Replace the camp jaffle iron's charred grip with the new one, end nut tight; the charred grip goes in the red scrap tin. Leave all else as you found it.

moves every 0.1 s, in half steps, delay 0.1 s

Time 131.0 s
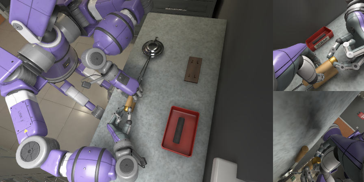C563 R470641303531502595413540528014t515531624i524561625m506559625r490543556e405617263 L475640316499600499409500540019t515472624i521438626m504439625r487440621e491588392

R502504500502502490500t500499500i500501500m501500500
R502504500496502480500t500499500m501501500
R502504500485502452500t500499500i500502500m500502500
R502502500477500424500t500499500i500502500m500503500
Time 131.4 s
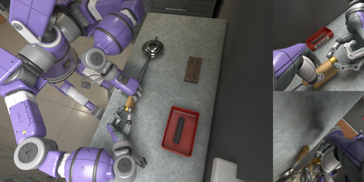C563 R470641303532501595418551528017t514529624i524562625m507560625r490543556e404617262 L475640316499600499409500540019t515472624i521438626m504439625r487440621e491588392

R502502500471500412500t500497500i500504500m500504500e428490471
R502500500469500408500t501495500i500505500m500507500r500498504
R500498500469500406500m500506500r500499505 Lt501485496
R498500500469500406500t501499500r500499505
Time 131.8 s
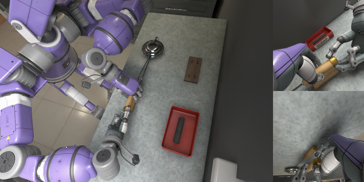C563 R470642303532500595467594511026t515525624i524567625m506566625r490542558e390616256 L475640316499600499409500540019t515472624i521438626m504439625r487440621e491587392

R500500500471500410500r500499505e418510487
R500500500471500408500t500501500r500499504
R500500500471500408500r500499504
R500500500471502410500
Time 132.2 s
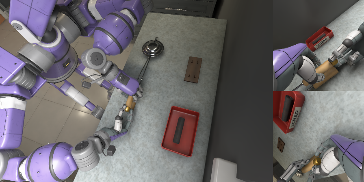C563 R470642303531500595533594489028t515525624i524568625m507569625r490541564e373618253 L475640316499600499409500540019t515472624i521438626m504439625r487440621e491588392

R500500500471502408500
R498500500471500410500
R500502500471500410500
R500502500473500414500
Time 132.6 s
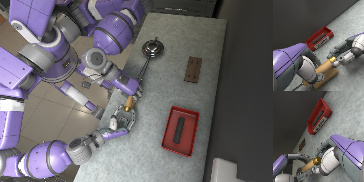C563 R470641303531500595583549473028t515525624i524568625m507569625r490541566e361627255 L475640316499600499409500540019t515472624i521438626m504439625r487440621e491587392

R500502498483502444500e488566526
R500502496494502478500
R502500500
hold
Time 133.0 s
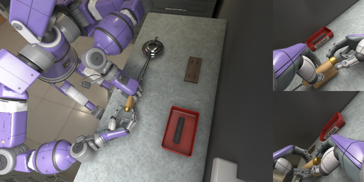C563 R470642303532501595594515469028t515525624i524568625m507569625r490541566e358639260 L475640316499600499409500540019t515472624i521438626m504439625r487440621e491588392

hold
hold
R498500500t500505500i500495500m500496500
R498500500502502502500
Rt500505500i500495500m500496500
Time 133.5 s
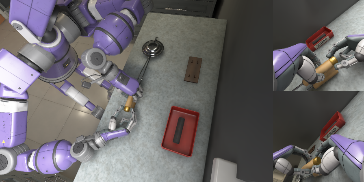C563 R470642303532500595594516469024t515527624i524566625m507567625r490541566e358639260 L475640316499600499409500540019t515472624i521438626m504439625r487440621e491588392

Rt500504500i500495500m500496500
Rt500504500i500495500m500496500
R500500500502500502500t500499500i500499500m500496501
R500500500504500508500m500496501
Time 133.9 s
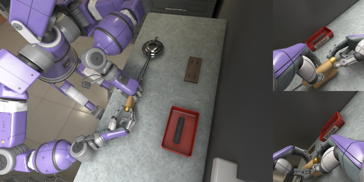C563 R470641303532500595593517468017t515530625i524562626m507562625r490541566e357639260 L475640316499600499409500540019t515472624i521438626m504439625r487440621e491588392

R500500500506498520500i499501499m500495500
R500498502515498548500t500503499i499497499m500499499
R500498502525500572500t501510498i499494499m500496498r500500499
R500500498529500586500t502515496i499492498m499494497r500500497
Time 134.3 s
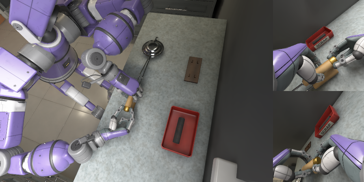C563 R470641303531499595586542472017t514529624i523562625m507561626r490541566e359632257 L475640316499600499409500540019t515472624i521438626m504439625r487440621e491588392

R500500498529500592500t503517495i499492497m499492496
R500500498519502566500t503518495i499491497m499491496r500500497
R500500498508502528500t503520494i499490497m500490496r500500497
R500500498t504522493i498489497m500490496
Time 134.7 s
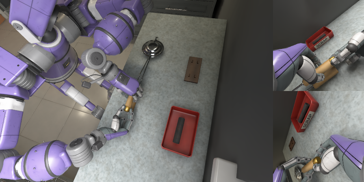C563 R470641303532500595552583482014t514531624i524561625m506560625r490541562e366621254 L475640316499600499409500540019t515472624i521438626m504439625r487440621e491587392

Rt504523492i498489496m499490495r500500497
R502500498500500502500m499490495r500501497
R502500498504500514500i498488496
R500500498510500532500r500501497e522484498
